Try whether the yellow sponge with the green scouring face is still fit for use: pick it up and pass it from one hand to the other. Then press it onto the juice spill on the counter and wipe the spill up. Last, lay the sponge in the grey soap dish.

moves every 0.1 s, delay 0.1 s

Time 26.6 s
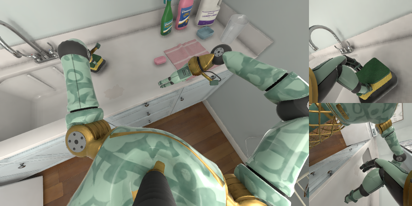C567 R516597314476590537410494456076t513495604i518584605m503584605e575550265 L400626370503595531593509463045t513490605i518432605m504432606e443555306

L502514498t500494499m500503499e500518504
L502508497t500495500i500502501e499511502
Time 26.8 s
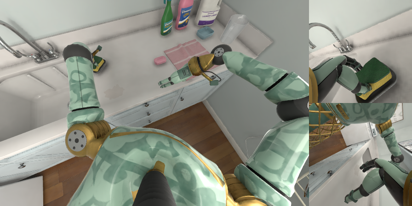C567 R517596314476590537410494456076t513495604i518584605m503584605e575550265 L400629370503595531593509463043t513489604i518432605m504432605e443558307

Lt500496500e498506501
L501499497t500497500i500501500m500502500
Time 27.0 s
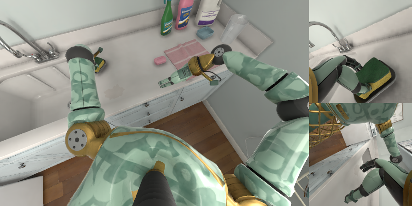C567 R517597314476590537410494456076t513495604i518584605m503584605e575550265 L400631370503595531593509463044t513489604i518432605m504432605e443560308

Lt500497500
Lt500497500m500501500
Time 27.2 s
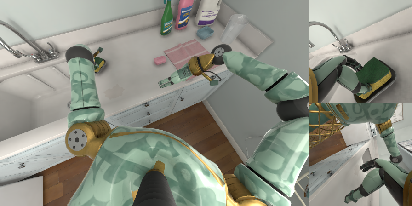C567 R517596315476590537410494456076t513495604i518584605m503584605e575550265 L400630371503595531592509463045t513489605i518432605m504432605e443560308

Lt500503501i500496501m500497500
Lt500511501i500488501m500488500
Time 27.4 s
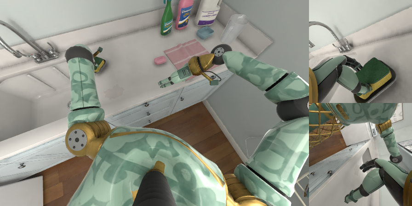C567 R517596315476590537410494456076t513495604i518584605m503584605e575550265 L400630371503595531592509463046t513490605i518431605m504431605e443560308

Lt500515500i500485500m500484500
Lt500513498i500488499m500486499
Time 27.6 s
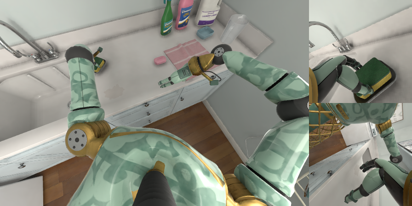C567 R517596315476590537410494456076t513495604i518584605m503584605e575550265 L400630371503595531592509463067t513500606i518420606m504421606e443560308

Lt500507498m500493499
L502497497
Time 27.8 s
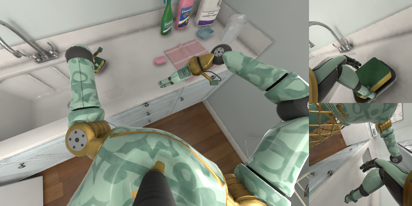C567 R517596315476590537410494456076t513495604i518584605m503584605e575550265 L400630371503595531592509463078t513505605i518415605m504415605e443560308

L501490496t500501500
L502481494
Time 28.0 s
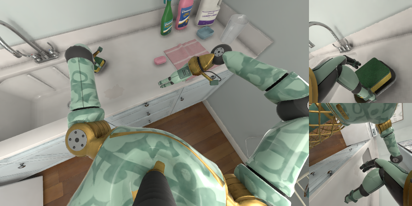C567 R517596315476590537410494456076t513495604i518584605m503584605e575550265 L400630370503595531592509463080t512507604i518414605m504414605e443559308

L504472490
L507466485
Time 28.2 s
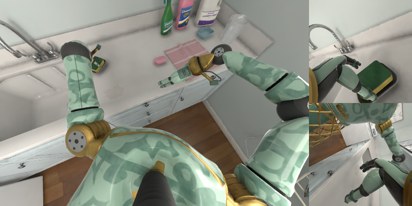C567 R517596314476590537410494456076t513495604i518584605m503584605e575550265 L400625369503595532592509463080t512508604i518414605m504414605e443556307

L510464478
L513464473
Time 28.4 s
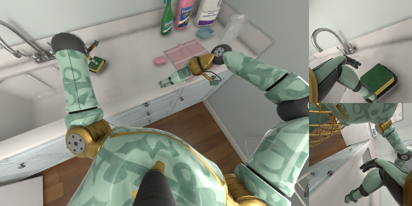C567 R517596314476590537410494456076t513495604i518584605m503584605e575550265 L402615365503595532592509463080t512507604i518414605m504414605e447544303

L514466472
L512469475
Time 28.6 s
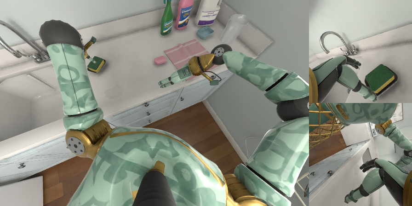C567 R517596315476590537410494456076t513495604i518584605m503584605e575550265 L405607359503595532592509463080t512507604i518414605m504414605e451536299

L509477480e506480484
L506485486e504488490
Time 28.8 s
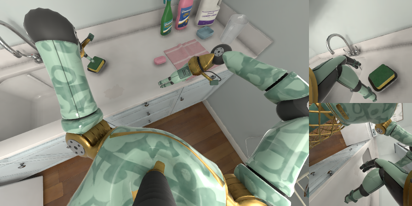C567 R516596315476590537410494456076t513495604i518584605m503584605e575550265 L406603356503595532592509463080t512507604i518414605m504414605e451533296

L503492493e501495496
L502498497
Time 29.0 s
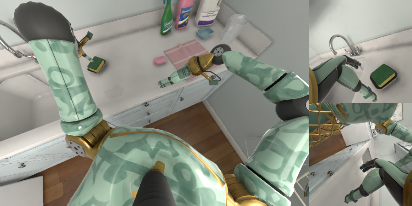C567 R516597315476590537410494456076t513495604i518584605m503584605e575550265 L407600354503595532592509463080t512507604i518414605m504414605e453530294

hold
hold
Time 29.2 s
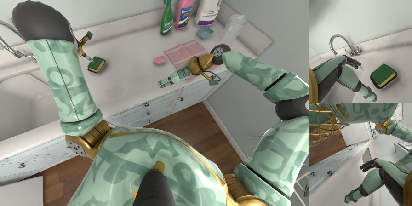C567 R516597315476590537410494456076t513495604i518584605m503584605e575550265 L407600354503595532592509463080t512507604i518414605m504414605e453529293

hold
hold
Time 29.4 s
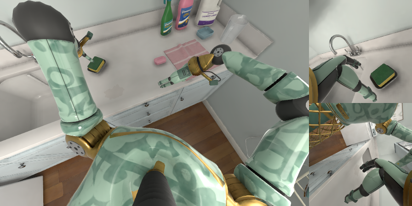C567 R516597315476590537410494456076t513495604i518584605m503584605e575550265 L408600354503595531592509463080t512507604i518414605m504414605e453529293

L501499498
L501499498
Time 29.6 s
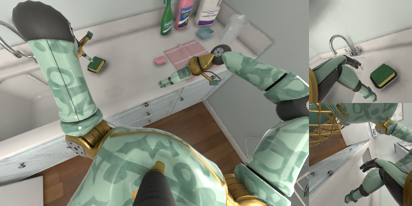C567 R516597315476590537410494456076t513495604i518584605m503584605e575550265 L408600354503595531592509463080t512507604i518414605m504414605e453529293

L501499498
hold
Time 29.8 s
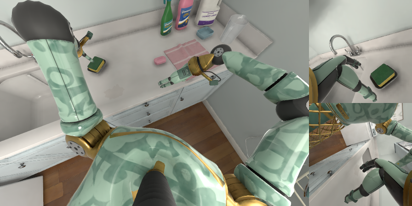C567 R516597315476590537410494456076t513495604i518584605m503584605e575550265 L408600354503595531592509463080t512507604i518414605m504414605e453529293

hold
hold
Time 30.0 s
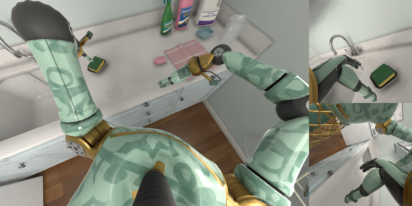C567 R516597315476590537410494456076t513495604i518584605m503584605e575550265 L408600354503595531592509463080t512507604i518414605m504414605e453529293

hold
hold
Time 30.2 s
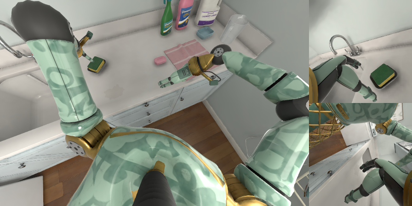C567 R516597315476590537410494456076t513495604i518584605m503584605e575550265 L408600354503595531592509463080t512507604i518414605m504414605e453529293

hold
hold
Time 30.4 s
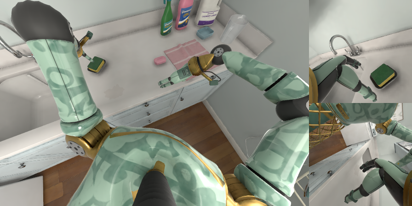C567 R516597315476590537410494456076t513495604i518584605m503584605e575550265 L408600354503595531592509463080t512507604i518414605m504414605e453529293

hold
hold
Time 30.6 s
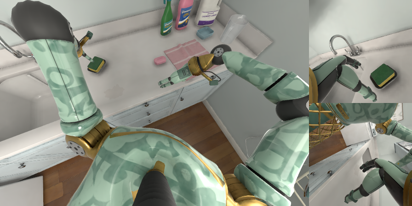C567 R516597315476590537410494456076t513495604i518584605m503584605e575550265 L408600354503595531592509463080t512507604i518414605m504414605e453529293

hold
hold
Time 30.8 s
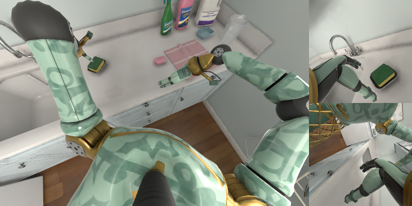C567 R516597315476590537410494456076t513495604i518584605m503584605e575550265 L408600354503595531592509463080t512507604i518414605m504414605e453529293

hold
hold
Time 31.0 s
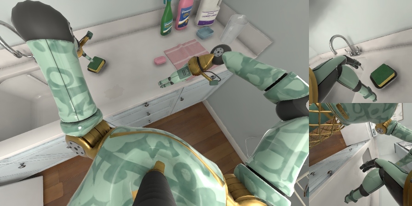C567 R516597315476590537410494456076t513495604i518584605m503584605e575550265 L408600354503595531592509463080t512507604i518414605m504414605e453529293

hold
hold
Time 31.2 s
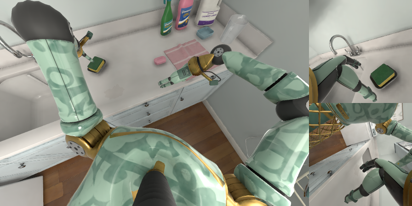C567 R516597315476590537410494456076t513495604i518584605m503584605e575550265 L408600354503595531592509463080t512507604i518414605m504414605e453529293

done
